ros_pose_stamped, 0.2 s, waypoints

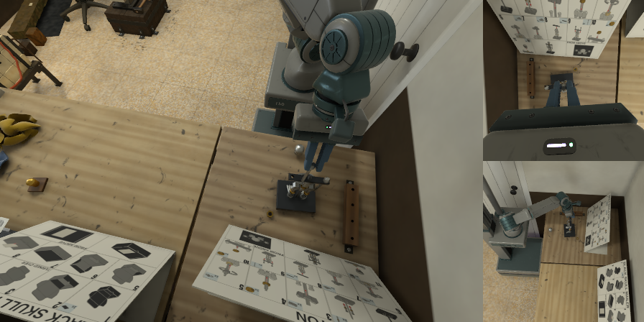R 554 16 1115, 36 4 -93, 9 -100 -1, 12. Base. Camera 760 -78 1526, -40 -11 -91, -21 98 -2
pose: {position: {x: 0.5535, y: 0.0162, z: 1.1148}, orientation: {x: -0.982, y: -0.043, z: -0.183, w: 0.013}}
gripper: {position: 0.0121}
base: {forward: 0.0000, left: 0.0000, turn_left: 0.000}

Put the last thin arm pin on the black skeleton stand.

pose: {position: {x: 0.5445, y: -0.0071, z: 1.1137}, orientation: {x: -0.982, y: -0.049, z: -0.181, w: 0.009}}
gripper: {position: 0.0002}
base: {forward: -0.0001, left: -0.0001, turn_left: 0.000}
